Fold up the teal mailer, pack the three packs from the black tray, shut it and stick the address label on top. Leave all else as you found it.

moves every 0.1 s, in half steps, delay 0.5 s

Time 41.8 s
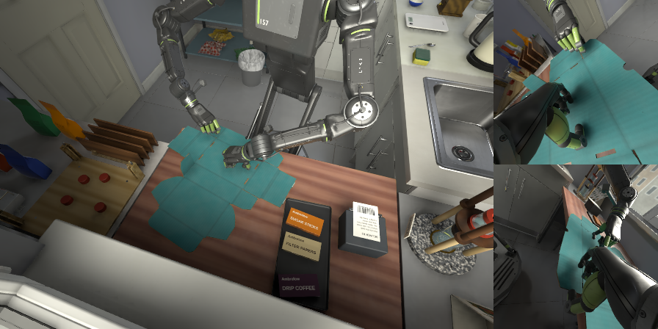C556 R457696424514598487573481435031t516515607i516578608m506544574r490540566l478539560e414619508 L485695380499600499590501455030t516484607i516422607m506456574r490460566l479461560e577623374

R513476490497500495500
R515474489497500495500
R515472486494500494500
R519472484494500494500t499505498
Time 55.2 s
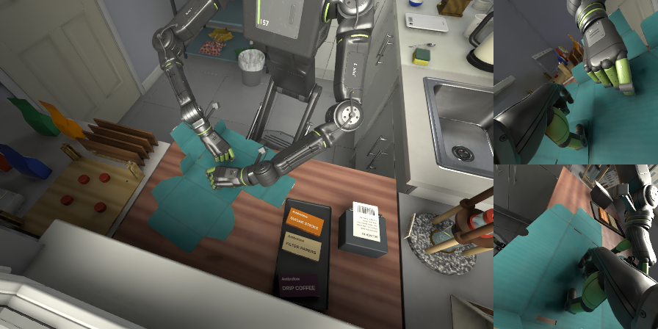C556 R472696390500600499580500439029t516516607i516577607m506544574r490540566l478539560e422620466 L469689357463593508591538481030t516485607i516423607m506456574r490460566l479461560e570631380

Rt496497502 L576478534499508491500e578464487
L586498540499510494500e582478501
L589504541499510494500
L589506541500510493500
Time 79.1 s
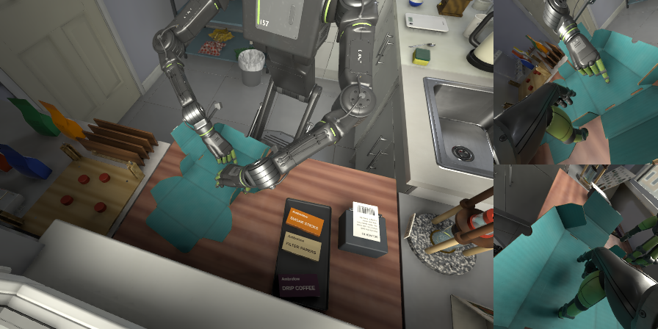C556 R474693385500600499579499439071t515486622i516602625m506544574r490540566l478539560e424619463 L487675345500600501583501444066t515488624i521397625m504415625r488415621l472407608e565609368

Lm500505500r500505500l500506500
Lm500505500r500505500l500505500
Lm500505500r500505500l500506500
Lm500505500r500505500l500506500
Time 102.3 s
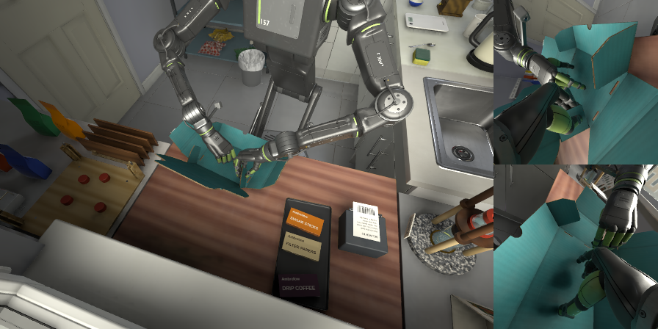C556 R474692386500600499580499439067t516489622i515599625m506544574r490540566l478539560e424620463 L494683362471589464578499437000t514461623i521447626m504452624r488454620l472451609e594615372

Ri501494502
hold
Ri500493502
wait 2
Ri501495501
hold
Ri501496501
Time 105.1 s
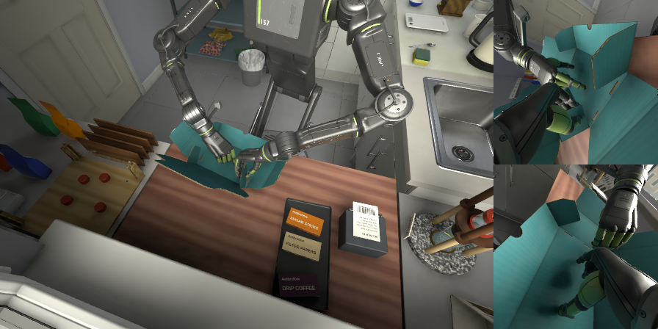C556 R474692386500600499580499439067t516489622i515599626m506544574r490540566l478539560e424620463 L494683362471589464578499437000t514461623i521447626m504452624r488454620l472451609e594615372

L499506503e496496498
Ri500498501
Ri499497501
Ri499497500
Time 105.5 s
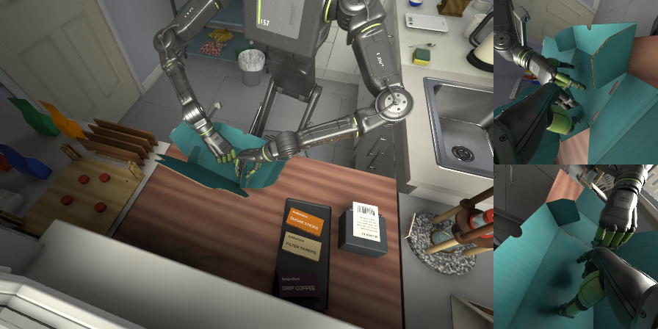C556 R474692386500600499579499439067t517489622i516599625m506544574r490540566l478539560e424620463 L494683362472589464577499437000t514461623i521447626m504452625r488454620l472451609e594614372

Ri499498500
hold
Ri499498500
hold
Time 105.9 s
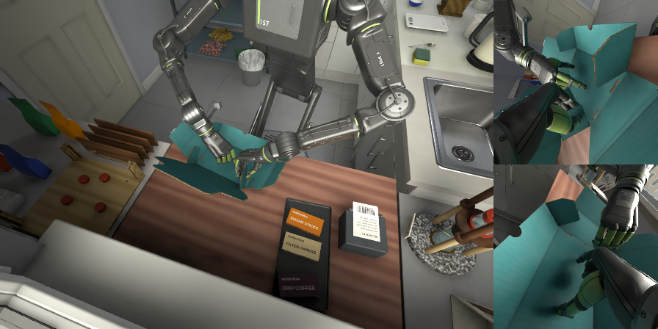C556 R474692385501600499580499439067t517489622i516599626m506544574r490540566l478539560e424620464 L494683362472589465577499436000t514461623i521447626m504451625r488454620l472451609e594613372

hold
Ri499497501
Ri499496501 L500510507502500499500t505467482i498522489r501502499
Ri499495501 L505508509500490500500t504473487i498518492m501507496
L512504512498480504500t503477490i499516493m501506496r500501500
L510506517496484505500t503480492i499514495
L507508524498496504500t503482493i497512496m500506497
Rt501503501i498494501 L505512527t503482493i496509496m500505497
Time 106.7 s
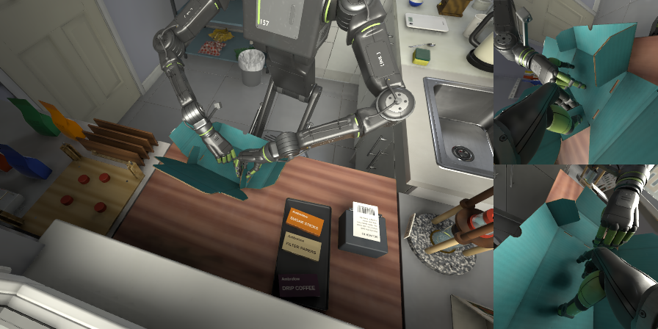C556 R474692385501600499580499440067t517489622i516599625m506544574r490540566l478539560e424620464 L494683362472589465577500437000t514461623i521447626m504451625r488454620l472451609e594613372

L505512527t504483494m500505498r501503499
L504514526503504498500t505483494i499508496m501504498
Ri498494501 L501516522505504497500t505484494
L501512518i500508497r500501499
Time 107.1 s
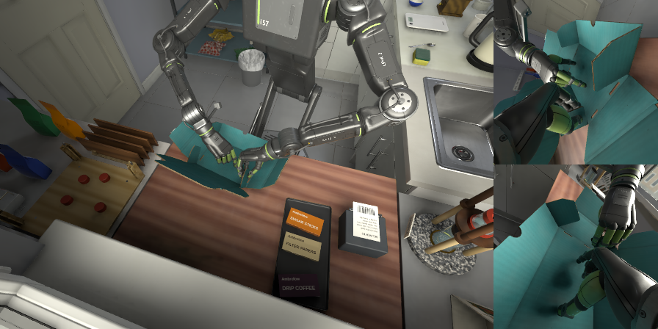C556 R474692385501600499580499440067t517489622i516598625m506544574r490540566l478539560e424620464 L496683362474587459584500445000t513462624i523449626m504451625r487452621l472451609e598615373

hold
Ri499493501 L500506512
Li499508497m500503498
L500504512t504485495
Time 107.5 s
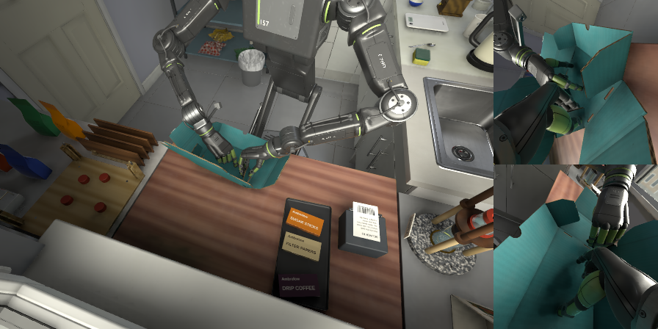C556 R475692385501600499580498440067t517488622i515598626m506544574r490540566l478539560e424620464 L497686365473587460583500444000t512463624i520448626m504451625r488454621l472451609e598616374

Lt504484495
Lm500503499
hold
hold
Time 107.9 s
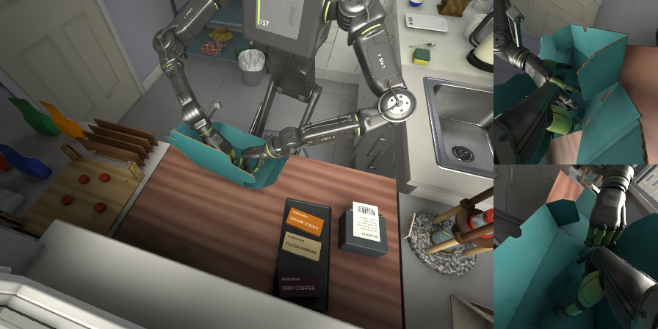C556 R475692385501600499580498440067t517488622i515598626m506544574r490540566l478539560e424620464 L497686366473588460583500444000t513463624i521448626m505451625r488454620l472451609e598616374

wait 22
Lt505484494i500507497
hold
hold
hold
hold
hold
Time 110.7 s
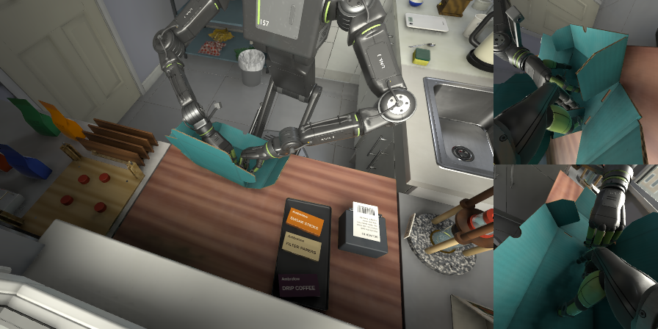C556 R475692385501600499580498440067t517488622i515598626m506544574r490540566l478539560e424620464 L497686366473588460583500444000t514462624i521447626m504451625r488454620l472451609e598616374

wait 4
Ri500494501
hold
Lt502485494i499507498
hold
hold
hold
Ri499494501
hold
hold
R495498512503498501500t499516503i499488499e494490501
R494474517501496502500t498520496i499487494
R494448517500494500500t498517493i500489490
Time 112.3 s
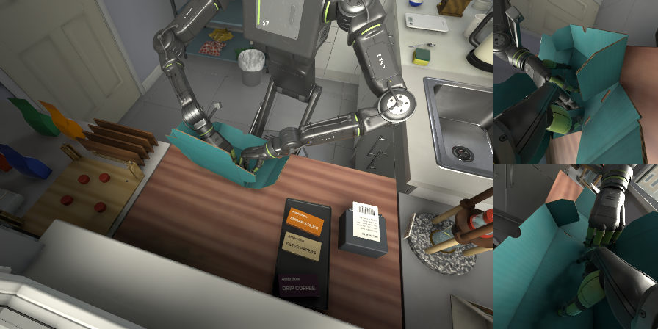C556 R475692385501600499580498440067t517488622i516598626m506544574r490540566l478539560e424620464 L497687366473588461583500444000t514462624i521447626m504451625r488454620l472451609e598616374

R494432517499494498500t499512486i501492484
R498428520497494495500t501512492i501494497m500500499
R500430528492494491500t501517497i502485495m500500497r500500497l501501498
R501434537489496485500t500502495i500499496m501500500r500500499l501500500
R502442543488500479500t500504496i500496497m500500499r500500499l500500499
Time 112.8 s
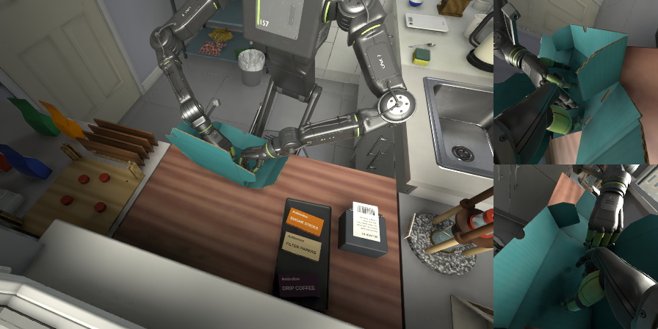C556 R473687388501600500582499442041t515508620i515583620m506544574r490540566l478539560e421616465 L497687366473588461583500444000t514462623i521447626m504451625r488454620l472451609e598616374

R505456553487500478500t500494495i499507497m500500502r500500502l500500501e476496570
R508472560488500479500r500500501e480498572
R511494563491500484500m500500501
R512512565494500490500t500498500
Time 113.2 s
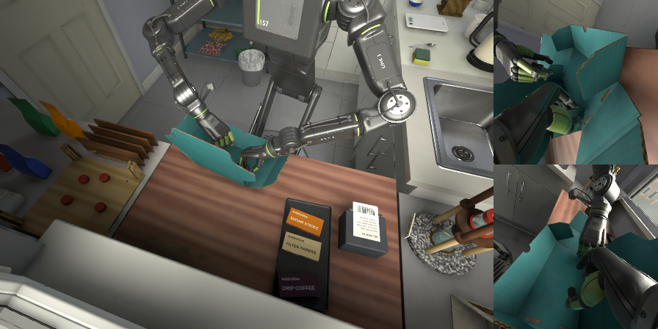C556 R473672393507600494583491446020t516522611i517571610m506544573r490540565l479539559e414611473 L497687366473588461583500443000t514462623i521447626m504451625r488454620l472451609e598616374

R512520565496500493500
R512522560496500493500
R508530542497500495500
R500536516498500497500
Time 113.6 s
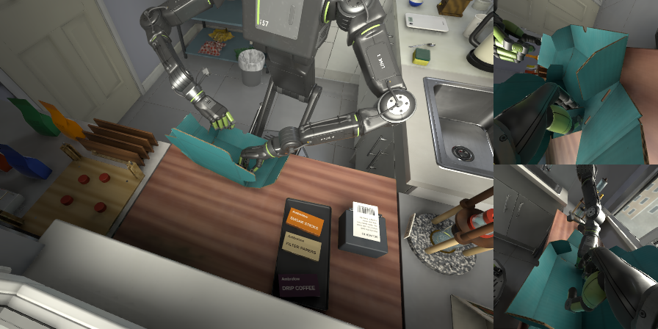C556 R476666407523596485580473447029t516517607i516578608m506543574r490540566l479539560e410611489 L497686367473588461583500444000t514462623i521447626m504451625r488454620l472451609e598616374

R483528480
R472512449
R471504443 Lt501486495m500504498
R471512447t498500500e509512460
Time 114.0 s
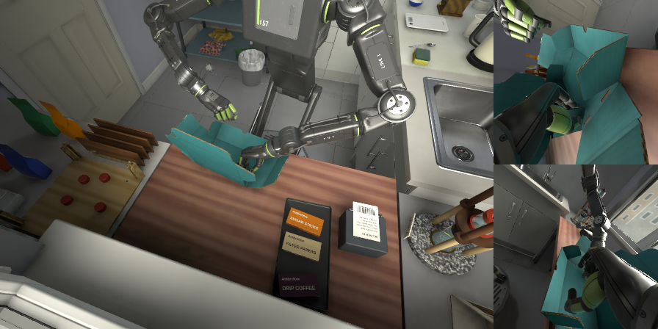C556 R478671417526595482579468448029t516516607i516578607m506544574r490540566l479539560e410613500 L497686367473588461583500443000t514462623i521447626m504451625r488454620l472451609e598616374

R474520452e511514463
R478522459
R486518476 L499502503503500498500
R495512491 L501502502505500497500
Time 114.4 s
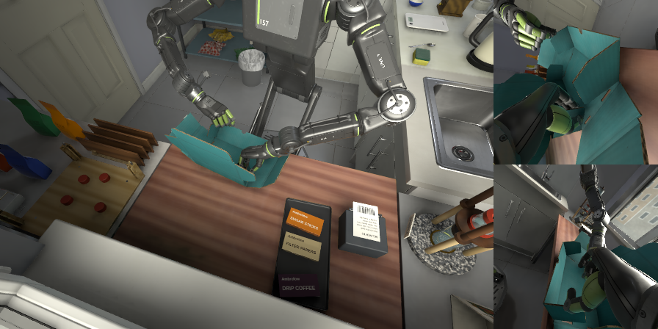C556 R473674409527595482579468447029t517516607i516578607m506544574r490540566l479539560e412616495 L497686367473588461583500444000t514462623i521447626m504451625r488454620l472451609e598616374

Rt500499500 L502504503495500503500
L501506506483500510500
L502508508476502514500
L503508510473502513500
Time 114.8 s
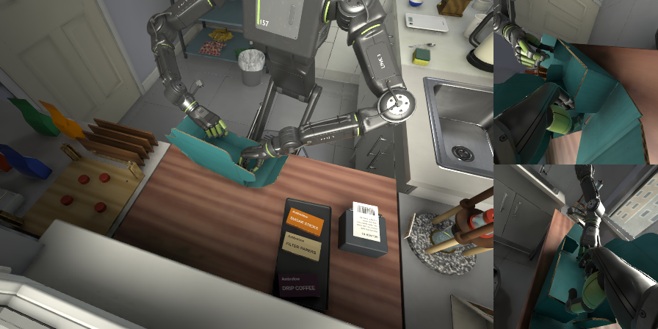C556 R468677400527595482579468448029t515517607i516578607m506544574r490540566l479539560e414618488 L496686367474589462583500444000t514462623i521447626m504451625r488454620l472451609e598616374

L503510510471500514500
Rt501499500 L502510508471502514500
L502512508471502514500
R502504503 L501512506475502512500
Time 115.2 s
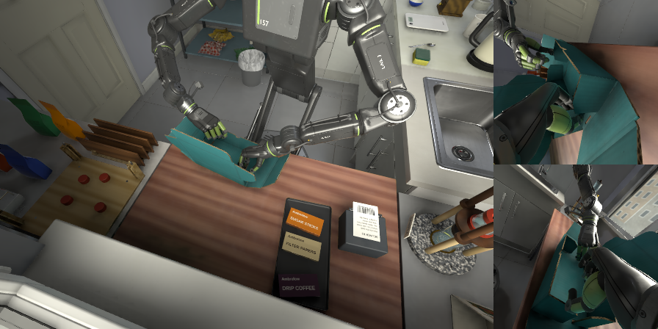C556 R468677399527595482579468448029t515516607i516578607m506544574r490540566l479539560e414618488 L497687367467581451582499443000t514462623i521447626m504451625r488453620l472451609e601619377

R502486503 L501510506483500507500t500486495r501503499
R499464505
R478444510498498497500
R454438520496498493500
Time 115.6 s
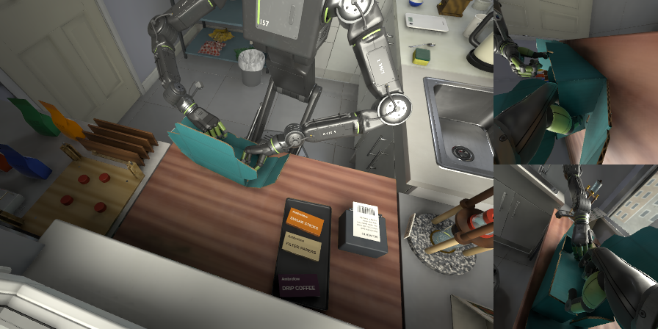C556 R468677399526595482579468448029t516516607i516578607m506544574r490540566l479539560e414618488 L497688367460567438582496443000t515462623i521447626m504451625r487453621l472451609e606629386

R433440528495498491500
R423446531495496491500e485472541
R420448530495496491500t499500500
R423450527496498493500
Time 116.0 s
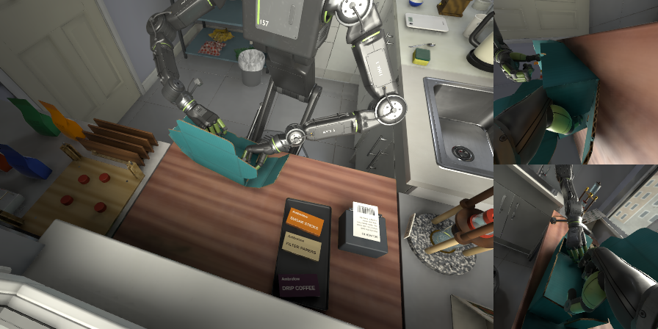C556 R466670400528594482579467448030t516516607i516578607m506544574r490540566l479539560e412616490 L497688367459562434583495444000t515462623i521447626m504450625r488453621l472451609e607633390

R435458524497498495500
R455468517497498495500
R477484509 Lt499486495m501505497r501504498
R493494504
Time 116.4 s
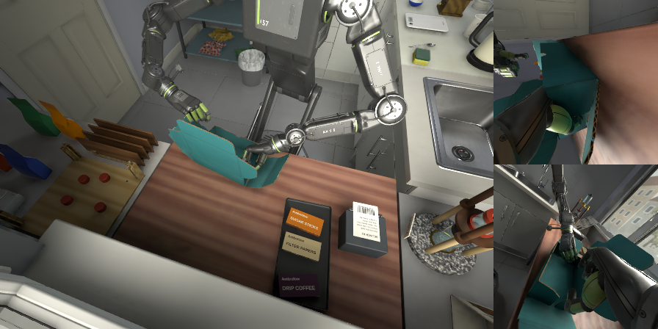C556 R448656407535591478577459452030t516516607i516578607m506544574r490540566l479539560e409610499 L497688367459562434583495444000t515462623i521447626m504450625r488453621l472451609e607633390

R501498502
hold
hold
hold
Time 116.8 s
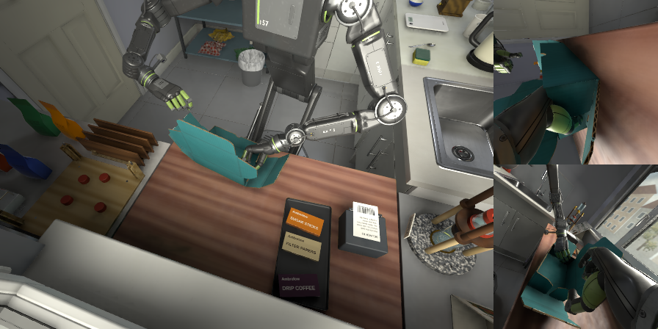C556 R439651410538590477577456453030t516516607i516578607m506544574r490540566l479539560e408607503 L497688367459562434583495444000t515462623i521447626m504450625r488453621l472451609e607633390

Rt501500501i500501502m500500501
Rt502496508i500506510m499501511r500499505l500499501
Rt503487514i502517516m498512532r499501525l502497513
Rt498478514i504521513m498541546r497526550l499509538
Rt498478508i505515506m499554537r498558548l493542546
Rt499487502m500543516r499558527l491562528
Rt500495500i502504500m500526502r500540504l495552503
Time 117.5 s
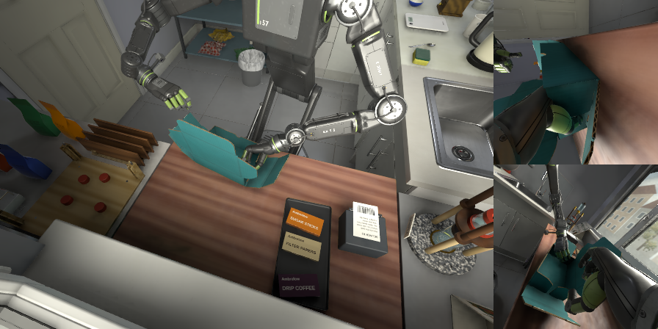C556 R439651410538590477577456453031t516515608i516579609m506543575r490540566l479539560e408607503 L497688367459562434583495444000t514462623i521447626m505451625r488453621l472451609e607633390

Rt499498499m500512499r500518498l500524494
Rl500509495 Lt498487495
Ri500501500
Rt500499500
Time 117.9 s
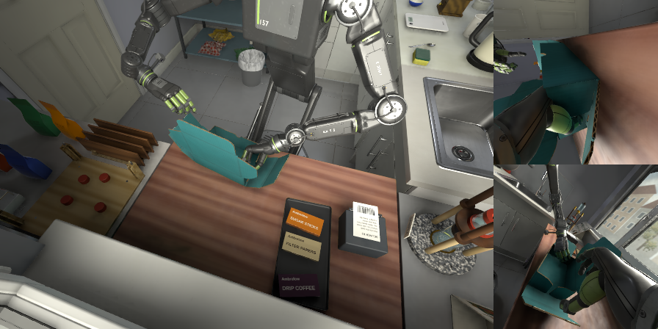C556 R439651410537590477577456453089t516491624i520602625m504589626r487579622l475563608e408607503 L497688367459562434583495444000t514462623i521447626m505451625r488453621l472451609e607633390

hold
hold
hold
R485508511499498498500t500509501i500490501m500490500r500490500l500491504 L503508501500502500500t499483493i499509496m500507496r501505497
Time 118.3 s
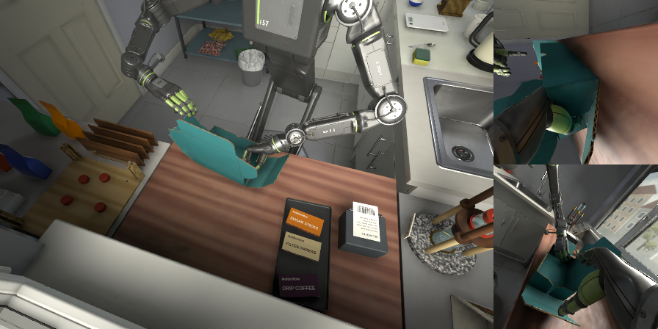C556 R439651410538590477577456453096t515489623i521606624m504606625r488607622l472601604e408607503 L497688367459562434583495444000t514462623i521447626m505451625r488453621l472451609e607633390

R468516521498498497500t500512501i500488501m500488500r500488500l500489505 L503510501502502499500t501471486i499516493m500510494r501506496
R458522527497498495500t500514501i500488500m500488500r500489500l500488504 Lt503465481i498519491m501511493r501507496
R454524529497498495500t500512500i500490499m500488500r500489500l500488501 Lt503465481m502510494r501506496
R453526530497498495500t500512500i500489500m500488500r500488500l500496500e500502504 Li495517492m503508495
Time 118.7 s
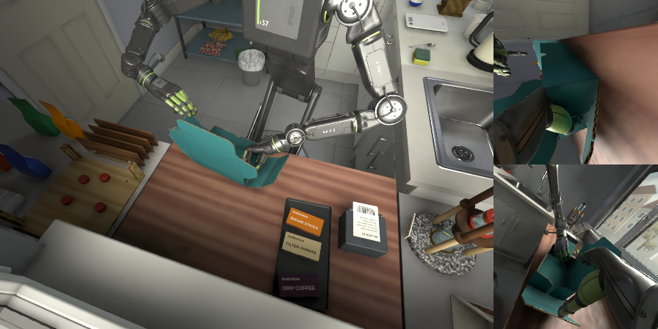C556 R439651410538590477577456453096t515488623i521605625m504606625r488607622l472601604e408607503 L497688367459562434583495444000t514462623i521447626m505451625r488453621l472451609e607632390

R452526528495498496500t500512500i500488500m500488500r500489500l500498499 Li496518492
R452526528498498497500t500505500i500495500m500495500r500495500l500498500 Li495518492m502509495
R454528529498498497500t500503500i500496500m500495500r500495500l500497500 Li496519491m500512493
R465536523498498497500t500499500i500499500m500499500r500496500 Li499521490m500513492
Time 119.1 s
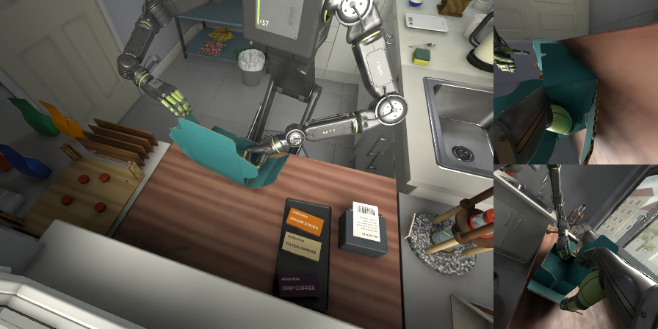C556 R432655415541588476576453455075t515502624i521591626m504593625r488594622l472587610e409609505 L497689367459564435582495443000t515462623i524448626m502452624r488454620l472451609e607631389

R477544516498498497500t500507500i500495500m500498500
R492550507t500503500i500499500 Lt502466481i497519491m500512493
R502552499t500508499i500496499m500497499
R507548496t500499500i500502500m500499500
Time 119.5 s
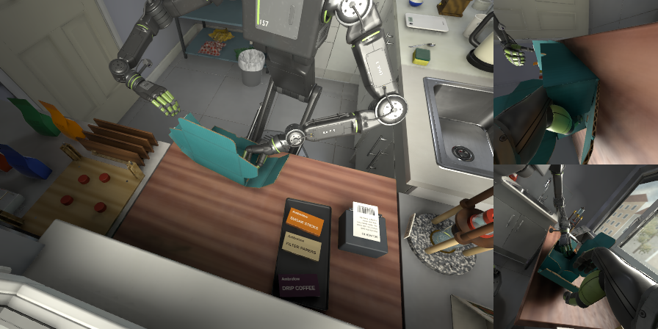C556 R421661421544586475575449457052t515513624i521579625m504581625r488582622l472581609e409611505 L496689367459564435582495443000t515461623i521447626m505451625r488454620l472451609e607632389

R510542497i500502500
R506524499
R502506499
hold
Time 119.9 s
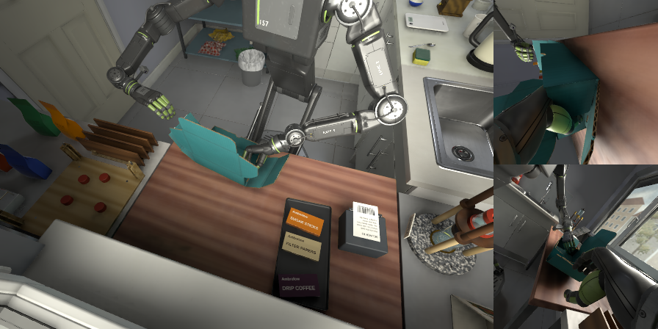C556 R417671424547584474574446459045t515517624i521576625m504579625r488579622l472580609e412616500 L496689367459564435582495443000t515461623i521447626m505451625r488454620l472451609e607632389

R506498499
R525498488497500495500e501502495
R546498475492500486500e512518488 Lt501466482i498520491m500513492
R556494469490500483500e519532489
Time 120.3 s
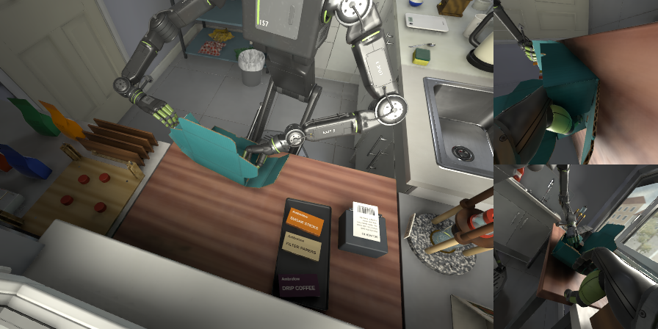C556 R418679423547585474574447458046t515516624i521578625m504578625r488579622l472580609e413619498 L496689367459564435582495443000t515461623i521447626m506451625r488454620l472451609e607632389

R560490467489500481500e524538493
R563484465491500484500e525536495 Li497519491m502510493
R564482467493500488500e519526496
R561482466496500493500 L503508501498500501500m503509494
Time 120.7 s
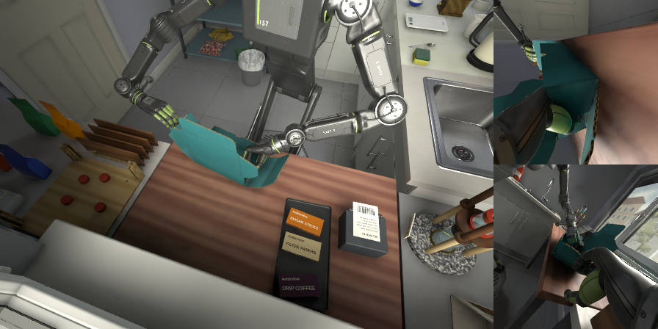C556 R422679421549583472572444459046t515516624i521578625m504578625r488579622l472580609e414621497 L496689367459564435582495443000t515461623i521447626m505451625r488454620l472451609e607631389

R561484466
R561488469
R557490471502500503500 Li498520491m501512493
R550494475506500510500 Lm500513492
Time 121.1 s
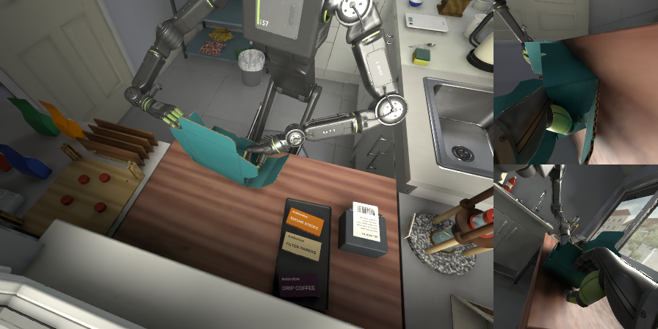C556 R435676414559574467564432464046t515516624i521578625m504578625r488579622l472580609e419628496 L497689367459564435582495443000t514461623i521448626m502452624r488454620l472451609e607631389

R542496477508502518500e490488494
R538504482505504525500i500502501e485482502 Li497519491m502510494
R534510487503508528500e487484510
R527516491500510532500 Lm500512493
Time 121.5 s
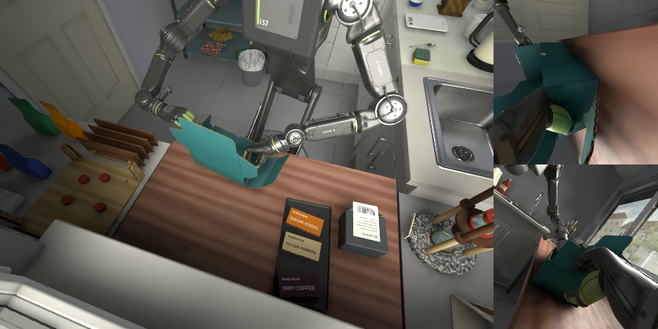C556 R448674406560572466563431464046t515516624i521577625m504578625r488579622l472580609e421630495 L497689367459564435582495443000t514461623i521447626m505451625r488454620l472451609e606631389

R520518495499510533500m499502501 Li498520491m499514491
R513520499499508533500
R505520501499508531500
R502512503498504517500 Li497519491m502511494
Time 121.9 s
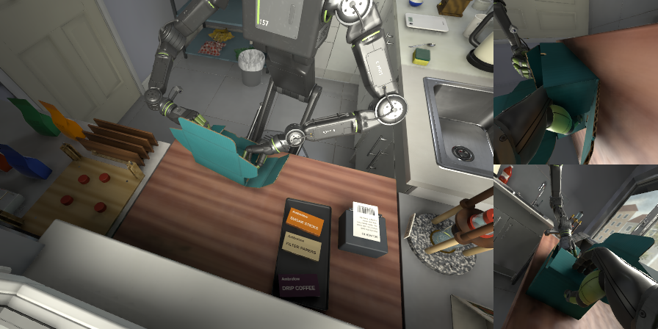C556 R456674402548582469572443460046t515516624i521578626m504577625r488579622l472580609e418627495 L497689367459564435582495443000t514461623i521447626m506451625r488454620l472451609e607632389

Ri500499500m501499500
R500500500501500502500i500499499 Lm503509495
R500500500
R500500500500500500500 Lm502510494
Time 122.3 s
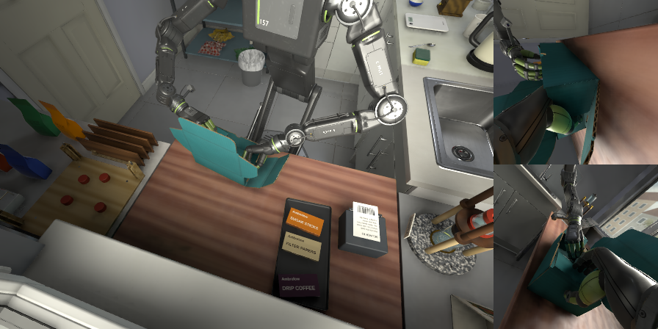C556 R459679401524591466581462455048t515515625i521578626m503578626r488579622l472580609e416624497 L497689367459564435582495443000t514461623i522448626m503451624r488454620l472451609e606632389

Ri501498500 Lm499513491
hold
R501500502499500503500t500505500i500500501r500495500l500496500
R503508498499502514500 L501508502500500500500
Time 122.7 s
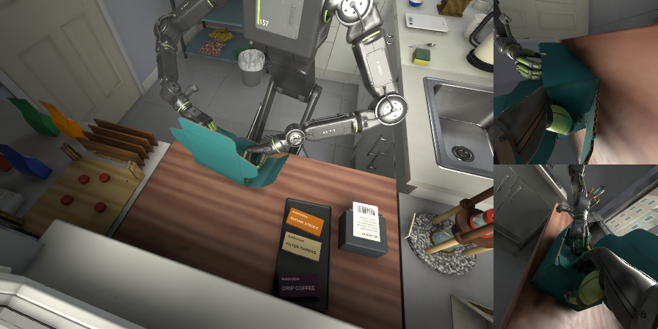C556 R459680401519592466582466454047t515516625i521579625m504578626r488579622l472580609e416623497 L497689367459564435582495443000t514461623i522447626m505451625r488454620l472451609e607632389

R503516494499504526500t500505500r500495500l500496500 L503510501m500512493
R501522490498504529500t500506499i500495499m500497499l500497500 L503510501500500500500
R498524492500504528500t500506499
R498522492499504526500t500506499i500494499r500498500l500498500
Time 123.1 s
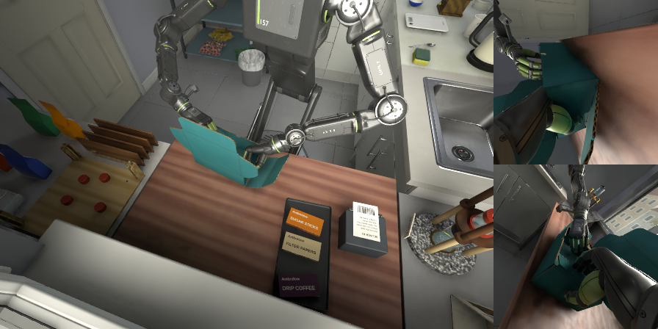C556 R459680401519592465582466454047t515516625i522578625m504578626r488578622l472580609e416623497 L497689367459564435582495443000t515461623i522448626m505451624r488454620l472451609e607632389

R498520492497502523500t500507499m500498500
R496518493498500520500t500508499i500496500m500497500r500498500l500498500e501500486
R496514493498500517500t501509499i500496500e500500488
R495510496501500513500t501509499i500495500m500497500r500498500l500498500
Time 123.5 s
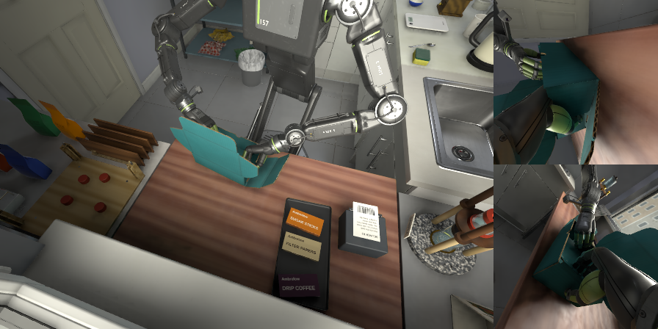C556 R458684399501593465586481452041t515520624i521578625m504576625r488573622l472575609e414621494 L497689367460564435583495444000t515461623i522448626m506451625r488454620l472451609e606631389

R495506496503500510500t500510498i500494499m500497500r500498500l500498500
R495504499t500511497i500493499m500496499r500497500l500497500 Lm500513492
R495504499t500511497i499493499m500496499r500497500l500497500
R496502500t500511497i499492499
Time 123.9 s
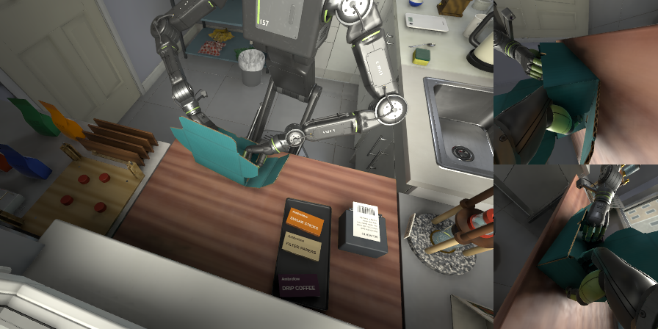C556 R456688398484592463587496451032t515525624i521573625m504572625r488570622l472572609e415621491 L497689367460564435582495444000t515461623i522448626m506451625r488454620l472451609e606632389

Rt500511497i499492498m500497499 Lm502510494r502507496
R497498499t501512497i500491498m500496499r500499500l500499500
R497498499t501513497i500490498 Lm503509495r501506497
Rt501514496i500490498m500496499
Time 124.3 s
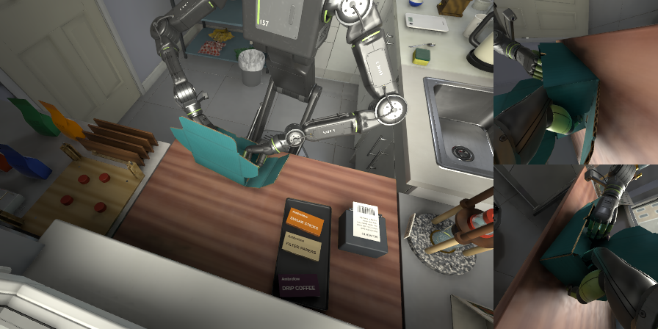C556 R455689397480591465587500451024t516530623i521570625m504569624r488567622l472569609e415621490 L497689367460564435583495444000t514461623i522448626m503451624r488454620l472451609e606632389

Rt501515495i499489497m500495499r500499500l501498500 Lm502510494r501505497
Rt501516495i499488497m500494499r500498500 Lm499513492r502506496
Rt501517495i499487497 Lm499514491
Rt502518494m500494498l500499500 Lm500513492r500504497
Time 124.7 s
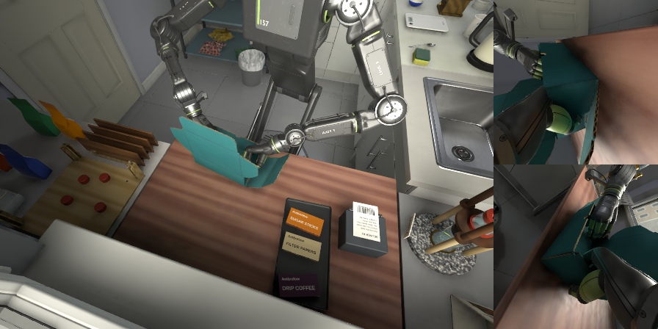C556 R454689398480592465587500451022t515532623i521569625m504568624r488566622l472568609e415621491 L497689367460565435583495444000t514461623i522447626m503451624r489454620l472451609e606632389

Rt502520493i500487496m500493498r500498500l500499500
Rt502521493i500486496m500492498l500498500 Lm501511494r500503498
Rt502522492i499485496r500498499 Lm502510494r501504498
Rt502524491m500492497r500495498
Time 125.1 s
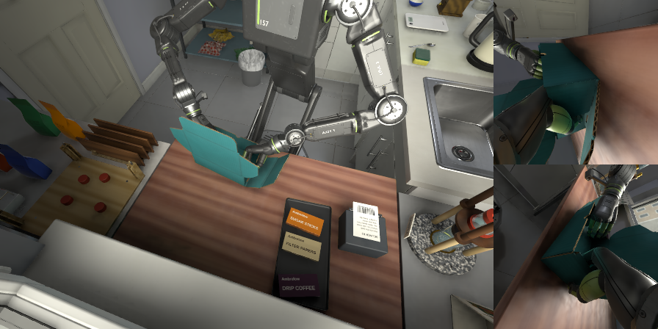C556 R454689398480592465587500451019t515532623i521568625m504566625r488565622l473566609e415621491 L497689367460564435583495444000t515461623i522447626m505451625r489454619l472451609e606632389

Rt502525490i499485495m500491496r500495498l500499500 Lm499514491r500504498
hold
Rt503526489i500484495l500499500
Rt504527489m501492497 Lm500512492r501505497
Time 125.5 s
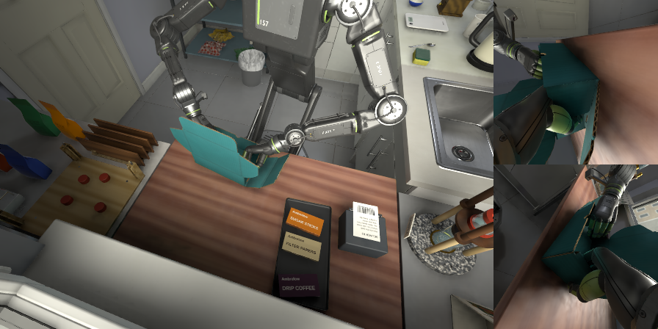C556 R454689398480592465587500451017t515534623i521566625m504565625r488564622l473565609e415621491 L497689367460565435583495444000t514461623i522447626m505451625r489453619l472451609e606632389

Rt504528488i499484495m501492497
R504498500
Rt504529486i499484493m500491496r500496499 Lr501504498
hold
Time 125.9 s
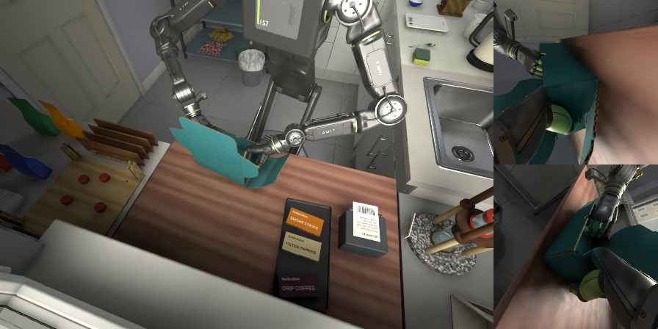C556 R454690398480592465587500451014t515535623i521564625m504563624r487562621l473563609e415621491 L497689367460564435583495444000t515461623i522447626m505451625r488453619l472451609e606632389

Rt504530485i500483493
Lr500503498
Rt504530485m500491496r501495499
hold
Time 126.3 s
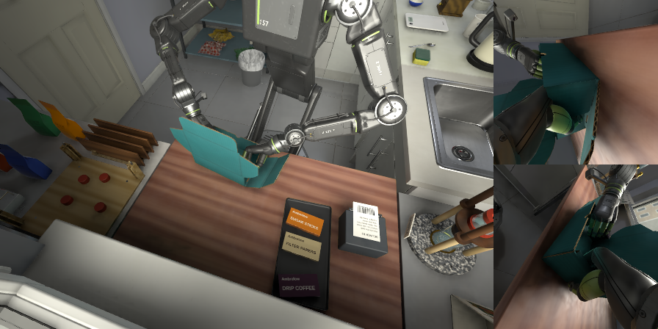C556 R454690398480592465587500451012t515536623i520563625m505562624r487561621l473563609e414620491 L497689367460565435583495444000t515461623i522447626m505451624r489453619l472451609e606632389

hold
R506496494487500505500
R505496493477500511500t503523490i499488496m500493497
R502494492473500513500t502516494i499492497m500495498
